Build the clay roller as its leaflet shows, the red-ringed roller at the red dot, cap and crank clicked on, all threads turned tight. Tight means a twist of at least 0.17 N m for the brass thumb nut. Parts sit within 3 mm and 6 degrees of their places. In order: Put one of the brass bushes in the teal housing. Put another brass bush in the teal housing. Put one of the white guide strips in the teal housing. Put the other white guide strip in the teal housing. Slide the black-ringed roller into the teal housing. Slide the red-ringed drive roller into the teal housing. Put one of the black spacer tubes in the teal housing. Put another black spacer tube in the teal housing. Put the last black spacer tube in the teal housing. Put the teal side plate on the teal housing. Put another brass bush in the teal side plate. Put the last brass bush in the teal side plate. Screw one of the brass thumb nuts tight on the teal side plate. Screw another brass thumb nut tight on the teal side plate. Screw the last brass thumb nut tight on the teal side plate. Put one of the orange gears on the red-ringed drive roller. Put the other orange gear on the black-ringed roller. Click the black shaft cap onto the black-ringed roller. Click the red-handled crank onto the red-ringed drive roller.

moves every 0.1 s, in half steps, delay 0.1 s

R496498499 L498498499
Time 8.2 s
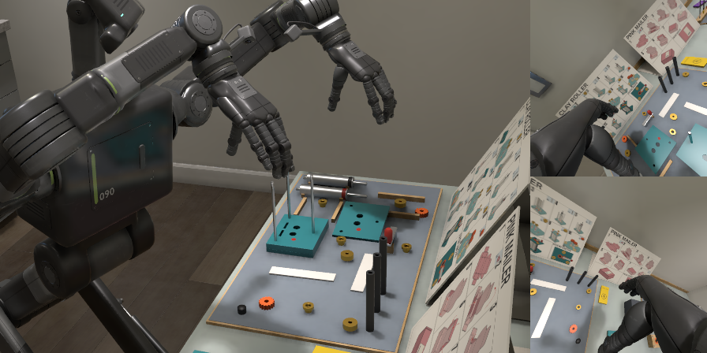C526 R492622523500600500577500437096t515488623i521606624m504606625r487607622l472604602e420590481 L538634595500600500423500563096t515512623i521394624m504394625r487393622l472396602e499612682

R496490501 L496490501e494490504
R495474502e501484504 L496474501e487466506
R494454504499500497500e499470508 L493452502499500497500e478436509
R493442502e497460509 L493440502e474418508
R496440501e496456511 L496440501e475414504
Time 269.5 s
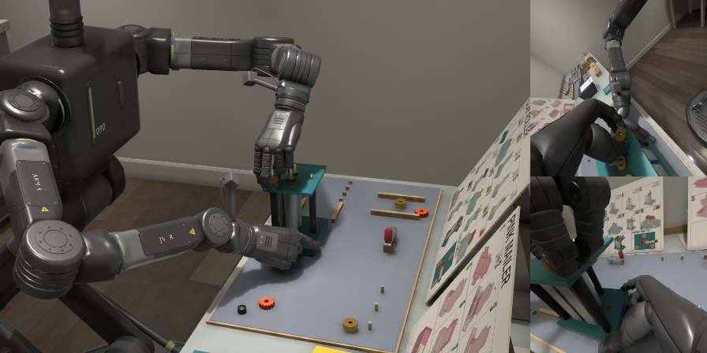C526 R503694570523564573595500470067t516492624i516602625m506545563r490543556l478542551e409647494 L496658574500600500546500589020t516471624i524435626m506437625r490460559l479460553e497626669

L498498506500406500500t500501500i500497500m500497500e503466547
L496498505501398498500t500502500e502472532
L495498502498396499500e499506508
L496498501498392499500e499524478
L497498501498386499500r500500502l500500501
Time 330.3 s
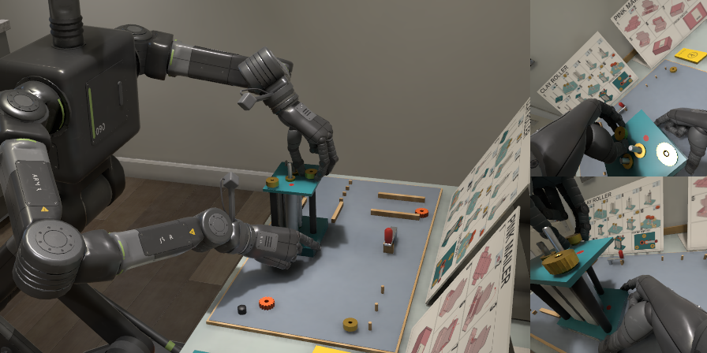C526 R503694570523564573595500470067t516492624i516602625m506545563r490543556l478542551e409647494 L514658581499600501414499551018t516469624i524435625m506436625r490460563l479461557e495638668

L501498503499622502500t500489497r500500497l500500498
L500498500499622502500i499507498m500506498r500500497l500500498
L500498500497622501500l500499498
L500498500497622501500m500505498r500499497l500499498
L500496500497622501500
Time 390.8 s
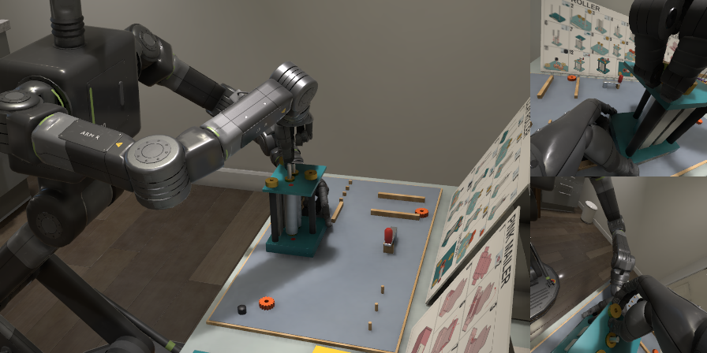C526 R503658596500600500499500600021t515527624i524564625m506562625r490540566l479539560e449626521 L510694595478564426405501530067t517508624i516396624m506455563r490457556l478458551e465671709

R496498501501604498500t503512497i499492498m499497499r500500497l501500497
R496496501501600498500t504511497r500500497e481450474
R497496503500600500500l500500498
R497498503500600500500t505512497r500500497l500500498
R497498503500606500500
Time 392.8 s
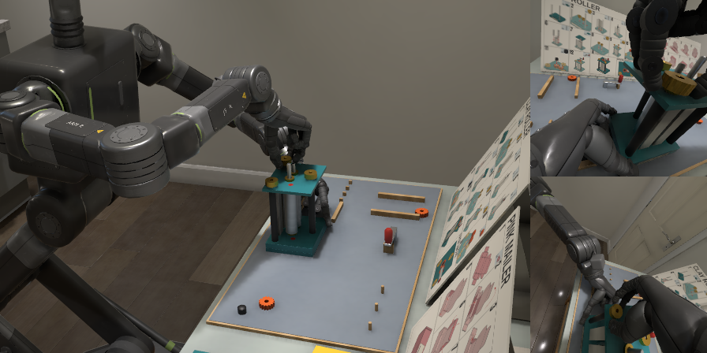C526 R502658596500600500566500575026t513526624i524568625m506566624r491540561l478539555e444617513 L510694595477564426405501530067t516508624i516396624m506455563r490457556l478458551e465671710

R500498500501388498500
R499498502501402498500m500496500
R497498501503446499500t500501500i500499500m499500500
R498498499500504500500t500506499i500497499m500499499r500501499l501500499
R497498497498562499500t500511497i499495498m500497498r500500497l501500497
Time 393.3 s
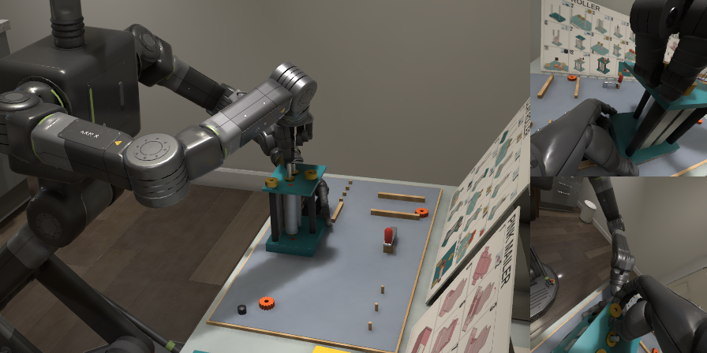C526 R503658596500600501498499600021t515528624i524564626m506563625r490540566l478539559e450625522 L510694595477564426405501530067t516508624i516396624m506455563r490457556l478458551e465671710

R497498497498596499500t501513496m500496498
R494498498501606498500t502512497i499493499m500495499r500500497
R496496501503604499500t503511497i499493498r500500497l501501498
R496496501502600501500m500497499l501501498e489448488
R497498503502600501500r500500497l501501498
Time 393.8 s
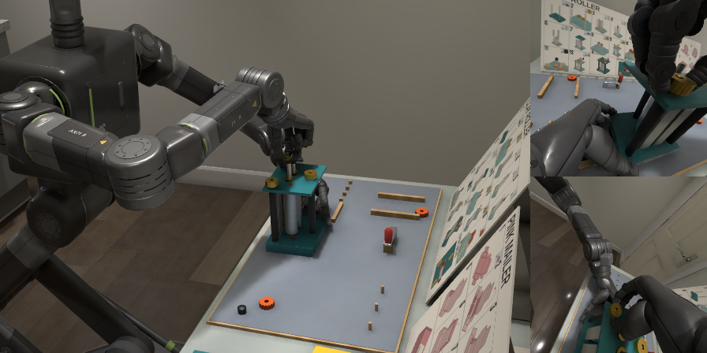C526 R502658596500600500560500580017t513530624i524564626m506561624r490540562l479539556e444621513 L510694595477564426405501530067t516508624i516396624m506455563r490457556l478458551e465671710

R497498503500602500500t504512497r500501497l500500498
R497498503500612500500
R497498503500618500500t505512497r500501497l500500498
R498496506500622500500e553474586
R498496506498606499500t503507498i499497499m500498499r500500499
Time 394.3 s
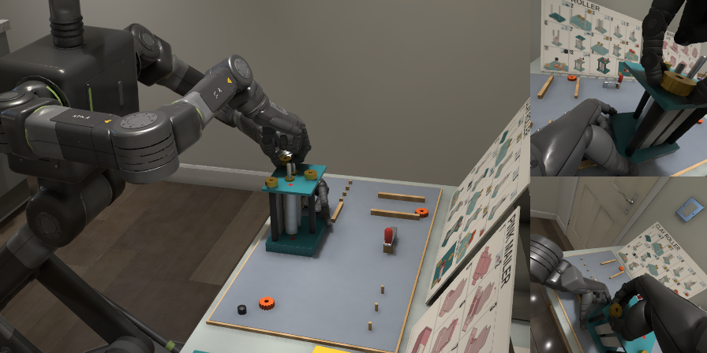C526 R502659596500600501600500507017t512530624i524563625m506561624r490541558l479540553e448612519 L510694595477564426405501530067t516508624i516396624m506455563r490457556l478458551e465670710

R499496504498572499500t500501500i500499500m500499500r500500501l500500501
R499496502498514499500t500499500i500501500m500501500
R500498500499448502500t501499500i500502500m500502500 Lt503473503
R498498499499400502500t502498500i500503500m500502500e459510424
R497498497500380500500m500502500
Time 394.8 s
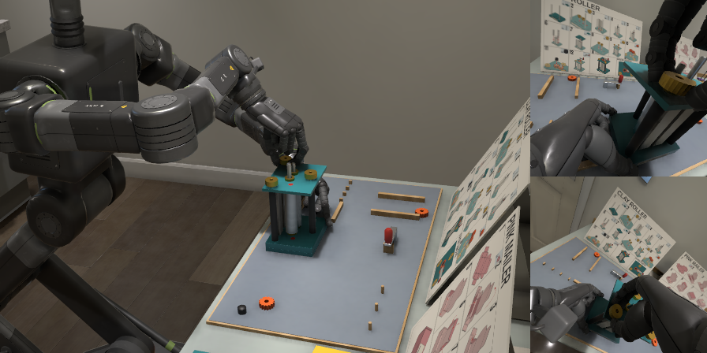C526 R502658597500600500596500471021t511528624i524564625m506563624r490541558l478540553e453610528 L510694595477564426405501530067t516508624i516396624m506455563r490457556l478458551e465670710

R498498495500380500500t501499500e451510428
R499498496500388500500
R501498498502396501500m500501500r500500501l500500501
R501498498502400501500t501500500m500502500r500500502l501499502
R501498498503402499500t502499500i500501500l501498503
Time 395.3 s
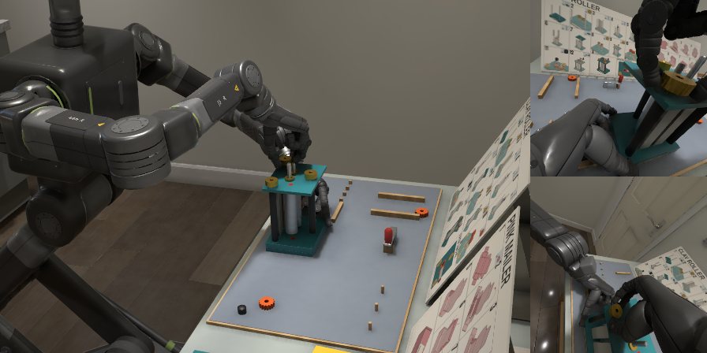C526 R502658596500600499581501559024t512527624i524567625m506565624r490541558l478540553e444614513 L510694595477564426405501530067t516508624i516396624m506455563r490457556l478458551e465670710

R501498498501398498500t502503500i500497500m500498501r500499507l501499506e518550521
R500500500500390500500t502504500i500496500e534564548
R499498502500392500500i500496500m500496500
R499498502502426501500t501500500i499500500m500501500
R498498499501478498500t500504499i499498499m500499499r500501499l500500499
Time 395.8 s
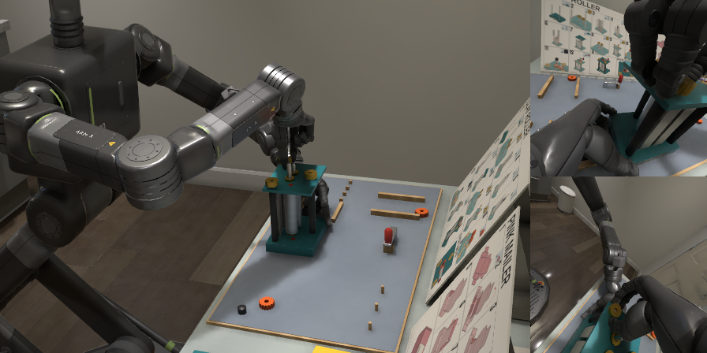C526 R503658596500600500511500599021t515528624i524565625m506563625r490540566l479539560e449625520 L510694595478564426405501530067t516508624i516396624m506455563r490457556l478458551e465671710

R497498497500540500500t500510498i499496499m500497499r500500497l500500497
R495498496498584499500t500513496i500495498m500495498l501500497
R494498498500604500500t501511497r500500497
R496498501501602498500t502511497i499493498m500496499r500500497l501501497
R497496501501598498500r500500497e484448478
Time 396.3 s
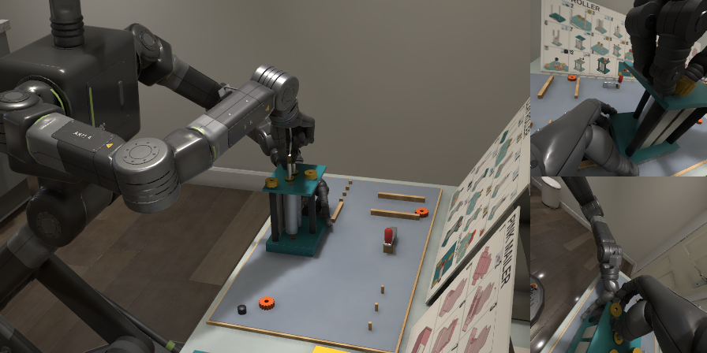C526 R503659596499600499539501592017t513531623i524564625m506561624r490540563l479539557e446624516 L510694595478564426405501530067t516508624i516396624m506455563r490457556l478458551e465671710

R497496503501598498500t504511498r500500497
R497496503500600500500r500500497l500500498
R497498503500606500500
R497498503500616500500t505512497r500501498l500500498
R497498503499622497500e550474576
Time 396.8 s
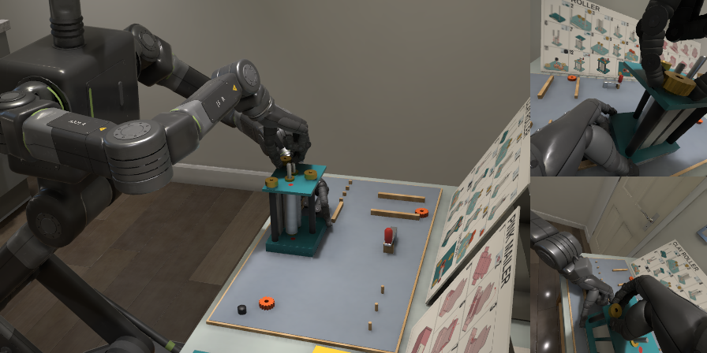C526 R502658596499600500594501535017t512530624i523563625m506561624r491540559l479540553e446615515 L510694595477564426405501530067t516508624i516396624m506455563r490457556l478458551e465671710

R498498506499624497500
R498496506498594499500t506512497r499501499l500501499
R499496504498552499500
hold
Rr500501499l500501499
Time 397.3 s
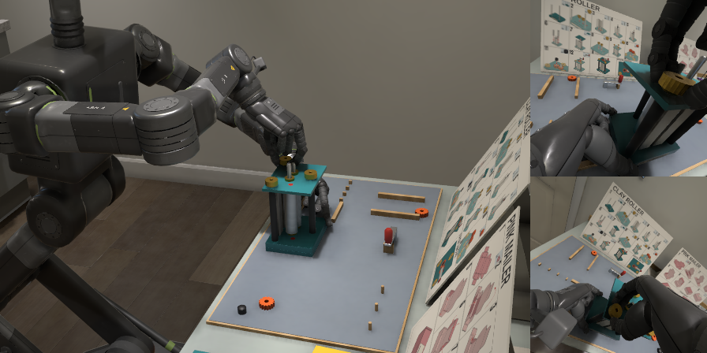C526 R502658596500600500591500458017t512530624i523563625m506561624r490541557l479541552e455611531 L510694595477564426405501530067t516508624i516396624m506455563r490457556l478458551e465671710

hold
R499498502500498500500t504508498i500496499m500497499
R499498502500494500500t501502500i500499500m500499500l500499500e498494495
R497498501500476500500t500499500i500501500m500501500r500499501l500499501e490496480
R498498499500436500500t500499500i500502500m500502500
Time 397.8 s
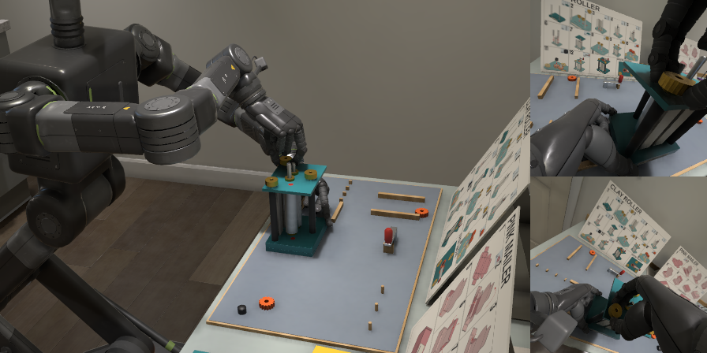C526 R502658596500600500590500457017t512530624i524563625m506561625r490542556l478542551e455611531 L510694595477564427405501530067t516508624i516396624m506455563r490457556l478458551e465670710

R499498497499400502500t500498500i500502500m500502500
R499498496500382500500t500498500i500503500m500502500e449516417
R498498495500382500500t500498500i500501500m500502500e452510430
R499498497501388498500e462506451
R501498498501394498500t501499500m500502500r500500502l501500502
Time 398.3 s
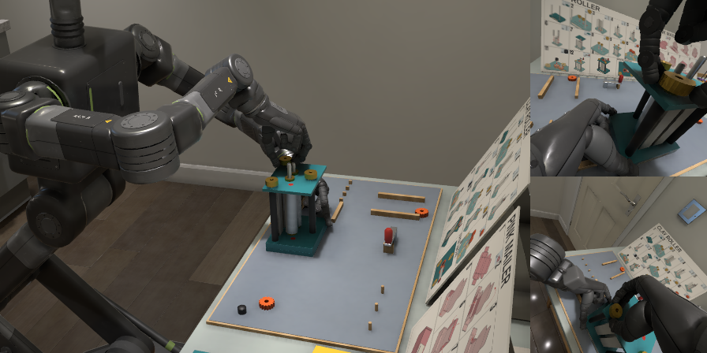C526 R502658596500600500596500528024t512527624i524567625m506564625r490541557l478541552e446613517 L510694595477564426405501530067t516508624i516396624m506455563r490457556l478458551e465671710

R501496498502398501500m500502500
R501498498502400501500t501500500r500500503
R501498498502398501500t502504500i500498500m500497500r500499507l500499506e521556524
R500498500500388500500t502506500i500496500m500496500e535570550
R500498500500390500500m500496500
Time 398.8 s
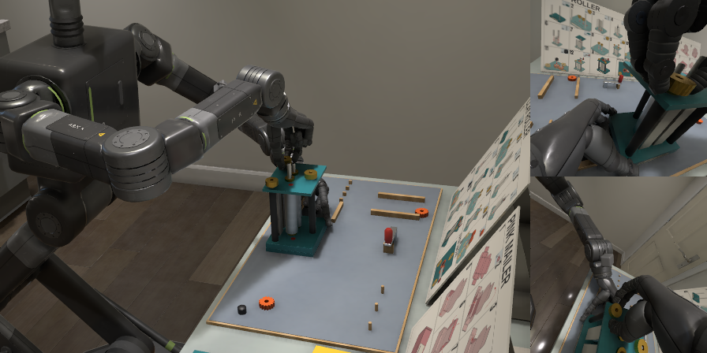C526 R502658596500600500545500590025t513527624i524566625m506566625r490541561l479540555e445619514 L510694595478564426405501530067t516508624i516396624m506455563r490457556l478458551e465671710

R497498501503430499500t501501500i500499500m500501500
R498498499501484498500t500506498i499498499m500499499r500500499l501500500
R496498499499546497500t500511497i499496499m500497499r500500497l501500497
R497498497498588499500t500509497i499497499m500497499
R496498499500604500500t501504499i500498499m500499500r500500497
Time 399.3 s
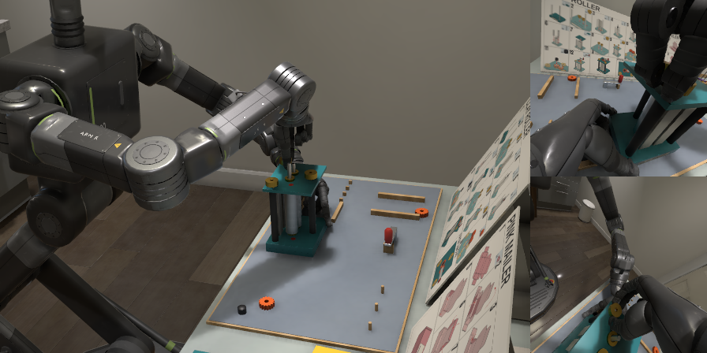C526 R503658596500600500508500600019t514530624i523565625m506563624r490540564l479539558e449626521 L510694595478564426405501530067t517508624i516396624m506455563r490457556l478458551e465671710

R496498499503604499500t502505499i500497499r500500497l500500498e473460461
R496498501501600498500t502506498l500500498e484448478
R496498501500600500500t503508498i499497499m500498499r500500497l500501498
R497498501502602501500t503509498i499496499m500497499r500500497l501501498
R497498503502610501500t503510498i499495499l500501498
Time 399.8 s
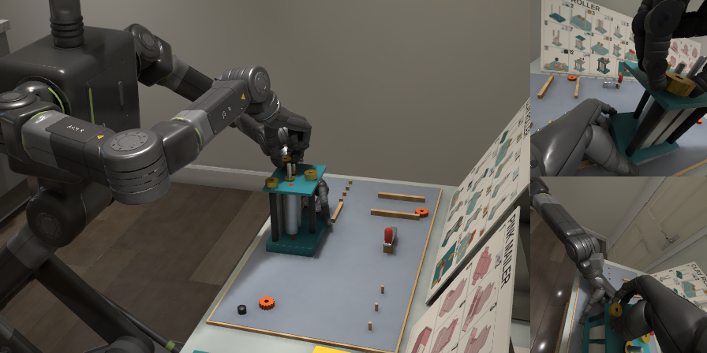C526 R502658596500600499578500563018t513530624i524565625m506563625r490540560l479540555e444618513 L510694595478564426405501530067t516508624i516396624m506455563r490457556l478458551e465671710

R497498503500616500500t503511497m500497499r500501498l500501498e542468561
R499496504500622500500t504512497i499494499m500496499l500501498
R499496504498616499500t503508498i499496499m500497499l500500499
R499496504498582499500t501502500i500499500m500499500r500499500l500500501
R499498502498534499500t500499500i500501500m500501500r500499501
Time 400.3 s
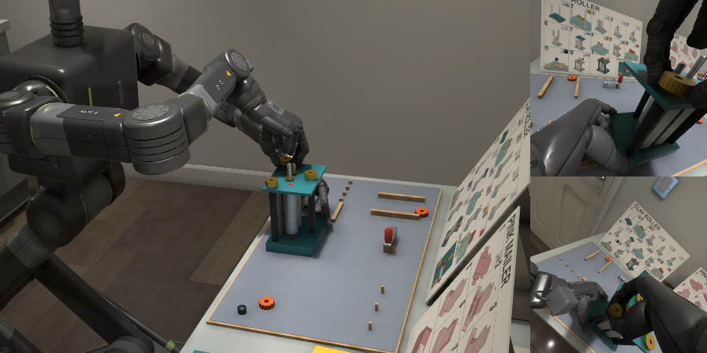C526 R502658596500600501597500476018t513530624i523564625m506562625r490541557l478541552e452612526 L510694595477564426405501530067t516508624i516396624m506455563r490457556l478458551e465670710

R498498499500468500500t501499500i500502500m500502500l500500501
R499498497499412502500t501499500i500503500m500502500e462506432
R498498495499382502500t501499500i500502500m500502500
R498498495500378500500e448512423
R499498497502386501500
